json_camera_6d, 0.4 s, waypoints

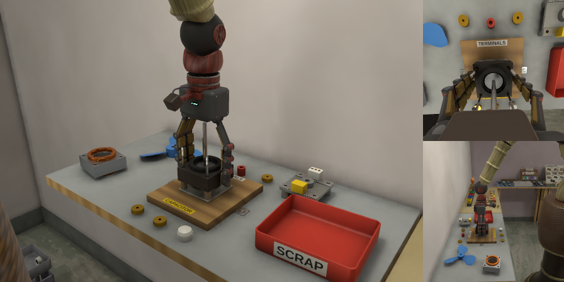R -13 61 790, 1 93 37, 76 23 -60, 96. Camera 422, -1 -92 -38
{"arm": {"position": [-0.013, 0.061, 0.790], "rotation": [0.646, -0.292, 0.705, 0.763, 0.235, -0.602], "gripper": 0.096}}

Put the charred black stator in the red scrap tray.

{"arm": {"position": [-0.013, 0.061, 0.790], "rotation": [0.644, -0.291, 0.707, 0.765, 0.237, -0.599], "gripper": 0.070}}
